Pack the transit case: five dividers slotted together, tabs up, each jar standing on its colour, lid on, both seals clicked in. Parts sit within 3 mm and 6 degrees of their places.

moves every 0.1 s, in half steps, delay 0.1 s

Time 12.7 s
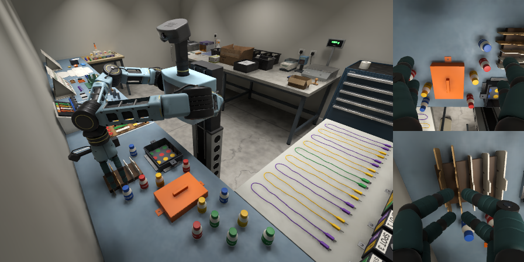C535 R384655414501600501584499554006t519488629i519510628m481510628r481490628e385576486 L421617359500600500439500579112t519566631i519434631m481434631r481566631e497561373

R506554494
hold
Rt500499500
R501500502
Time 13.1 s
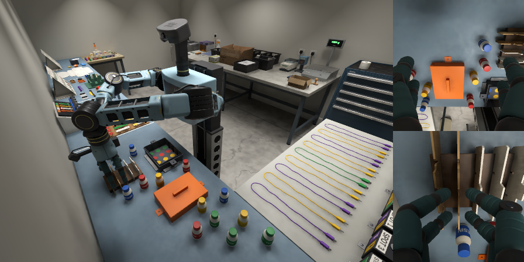C535 R385667411500600501579499562018t519483631i519517631m481517631r481483631e387583482 L421617359500600500439500579112t519566631i519434631m481434631r481566631e497561373

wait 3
L501498504
R501498504 L502498507
hold
hold
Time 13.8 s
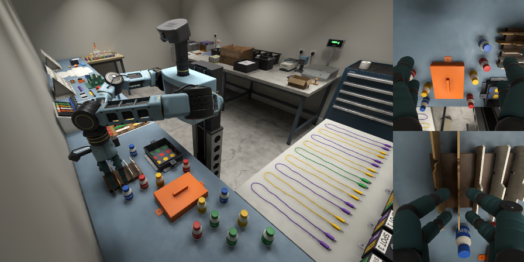C535 R385667411500600500579500562019t519482631i519517631m481517631r481483631e387583482 L421617359500600500438500579112t519566631i519434631m481434631r481566631e497561373

R501498504
hold
hold
R500520506498500499500t500505500i500496500m500496500r500504500
R499540510
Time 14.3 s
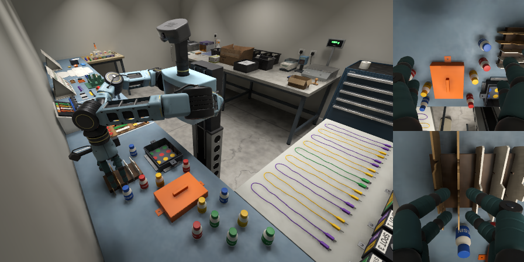C535 R385667411500600500579500562018t519483631i519517631m481517631r481483631e387583482 L421617359500600500438500579112t519566631i519434631m481434631r481566631e497561373

R499546510t500505500i500496500m500496500r500504500
R498536506t500505500i500496500m500496500r500504500
R499522504t500505500i500496500m500496500r500504500
Rt500505500i500496500m500496500r500504500
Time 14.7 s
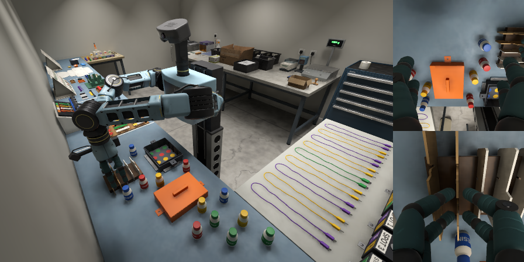C535 R385673412500600500579500562007t519489631i519512631m481512631r481488631e386586482 L421617359500600500439500579112t519566631i519434631m481434631r481566631e497561373

R501504502t500505500i500496500m500496500r500504500
Rt500505500i500496500m500496500r500504500
Rt500500499i500501500m500496500r500504500
R501498504t500499499i500501500m500501500r500504500
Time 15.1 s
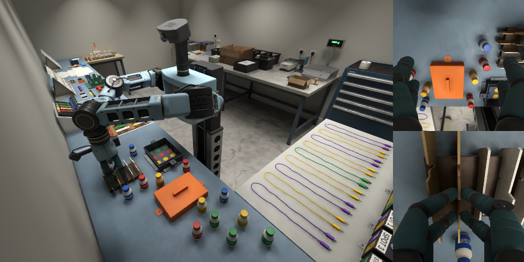C535 R385674412500600500579500562000t519493632i519509631m481509631r481492631e386587482 L421617359500600500439500579112t519566631i519434631m481434631r481566631e497561373

R501482504t500507497i500491496m500492496r500507497
R501460504t500517492i500477488m500478488r500521488
R501426502t500524486i500466477m500466477r500531477
R505400506t500524485i500465475m500465475r500533475
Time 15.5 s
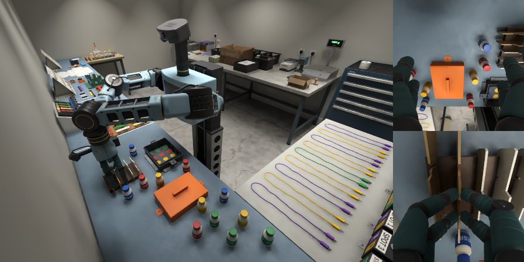C535 R385669412500600499579500562000t519495630i519508630m481508630r481495630e386584483 L421617359500600500439500579112t519566631i519434631m481434631r481566631e497561373

R520394517e497434524
R538406533e496430532
R569432555
R594456575
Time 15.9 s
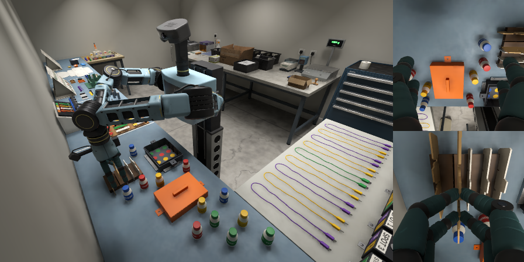C535 R388655414500600499579501562000t519496630i519508630m481507630r481495630e385576486 L421617359500600500438500579112t519566631i519434631m481434631r481566631e497561373

R615478590
R624490599
R630498603
R631500603
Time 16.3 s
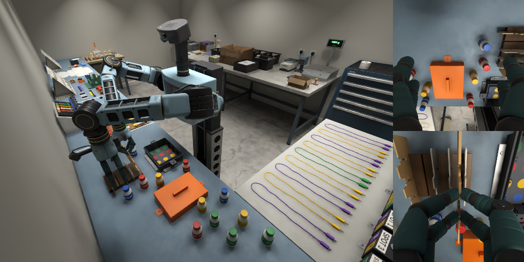C535 R409651430499600499579501562000t519496630i519508630m481507630r481495630e385563495 L421617359500600500439500579112t519566631i519434631m481434631r481566631e497561373

R631500603
R631500603e527456502
R630500603
R626504601
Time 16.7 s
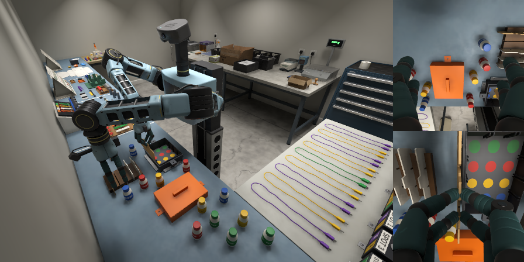C535 R429651446499600499579501562000t519496630i519508630m481507630r481495630e389556497 L421617359500600500439500579112t519566631i519434631m481434631r481566631e497561373

R614514592
R595526578
R565536554
R536540532 L499498502
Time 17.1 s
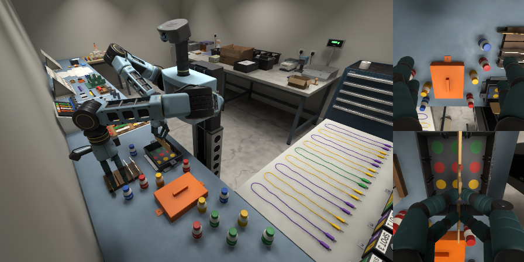C535 R444653457499600499579501562000t519496630i519508630m481507630r481495630e394552493 L422617359500600500439500579112t519566631i519434631m481434631r481566631e497561373

R516532515
hold
hold
hold
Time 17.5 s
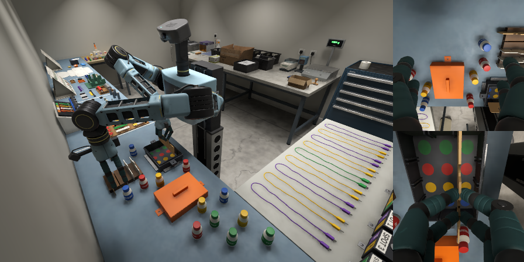C535 R447658460500600500579500562000t519496630i519508630m481507630r481495630e397553488 L421617359500600500439500579112t519566631i519434631m481434631r481566631e497561373

hold
hold
R494500498503498497500
R489502496506496494500i500465474r500532476
R489504496
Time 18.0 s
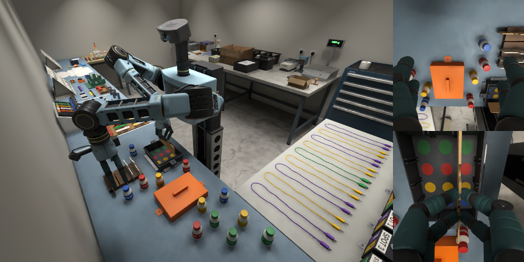C535 R447658459502600501578498562000t519496630i519508630m481507630r481495630e396554489 L421617359500600500439500579112t519566631i519434631m481434631r481566631e497561373

R492508500
R498514501
R501522502
R503534503
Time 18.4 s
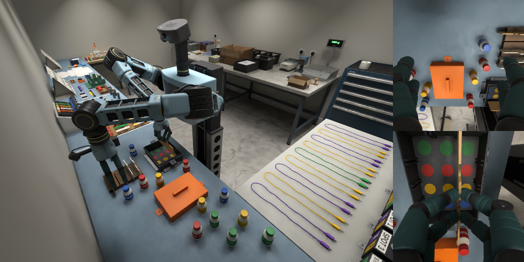C535 R446660459503600503578496563000t519496630i519508630m481507630r481495630e394555489 L421617359500600500439500579112t519566631i519434631m481434631r481566631e497561373

R501546502
R499554502
R499556502500500500500
R501550504
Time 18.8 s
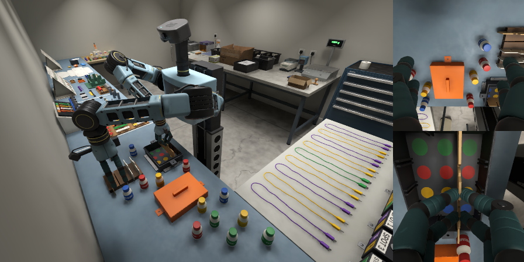C535 R446669459503600503578496563000t519496630i519508630m481507630r481495630e396560483 L421617359500600500439500579112t519566631i519434631m481434631r481566631e497561373

R501540502
R501526502
R501516502
hold
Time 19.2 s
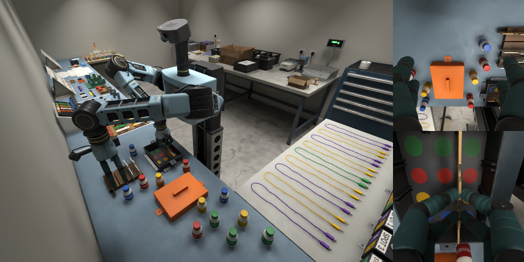C535 R446674459503600503578496563000t519496630i519508630m481507630r481495630e398563479 L421617359500600500439500579112t519566631i519434631m481434631r481566631e497561373

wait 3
Rt500513493i500480489m500481490r500517490
R499496502t500499500i500499500m500499500r500499500
R499490502t500498500i500502500m500502500r500498500
R501482502t500496500i500504500m500504500r500497500
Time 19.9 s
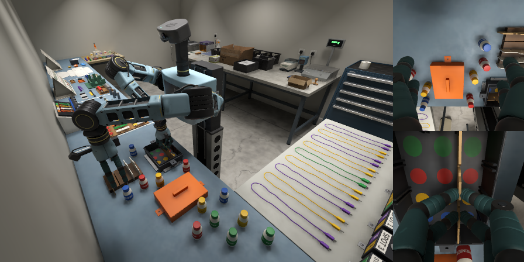C535 R446674459503600503578496563000t519494631i519509631m481508631r481493631e398563480 L421617359500600500439500579112t519566631i519434631m481434631r481566631e497561373

R501462504t500490500i500510500m500510500r500491500
R498444501t500489500i500510500m500510500r500490500
R486434491t500493500i500505500m500506500
R467436477r500496500 L501498504
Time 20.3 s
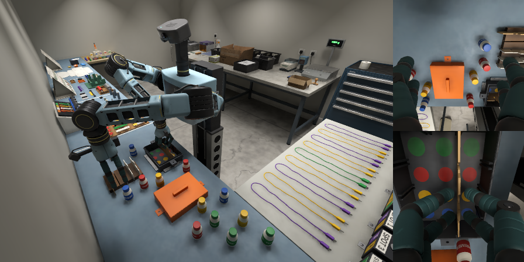C535 R446668459503600503578496563018t519484631i519518631m481517631r481484631e396559484 L421617359500600500439500579112t519566631i519434631m481434631r481566631e497561373

R437452453
R407470429499500502500
R383486412
R369496401
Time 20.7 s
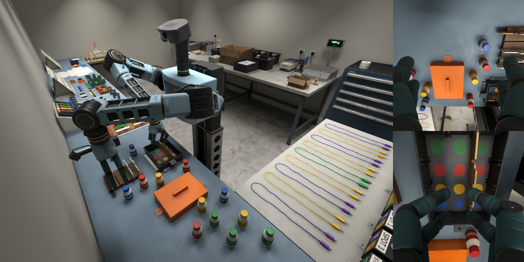C535 R438661453503600503578496563020t519483630i519518631m481518631r481482631e391558490 L421617359500600500439500579112t519566631i519434631m481434631r481566631e497561373

R364498397497502503500
R362500397e480542496
R362500397e488544484
R362500397496502505500
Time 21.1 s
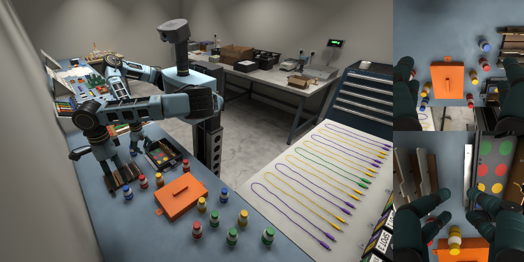C535 R417660436503600502578496562020t519483630i519518631m481518631r481482631e385565493 L421617359500600500439500579112t519566631i519434631m481434631r481566631e497561373

R362502397
R364504397494502505500
R373510404
R390520416
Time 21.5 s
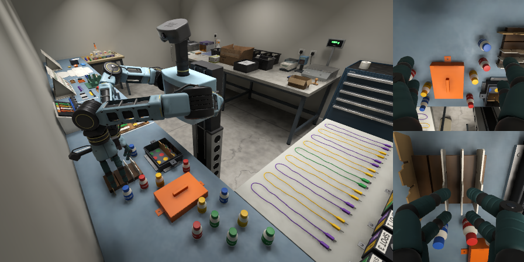C535 R395660419502600502579498562020t519483630i519518631m481518631r481482631e385574488 L421617359500600500438500579112t519566631i519434631m481434631r481566631e497561373

R422534440
R454542465
R479534485
hold
